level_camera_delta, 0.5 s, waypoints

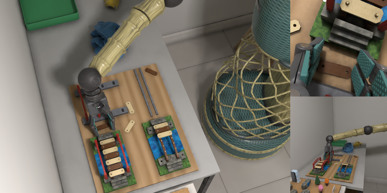R -144 1463 667, 18 89 -43, -93 0 -38, 57. Camera 2299, 1 88 48, 100 -2 0

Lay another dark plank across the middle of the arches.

R507443498500500500490
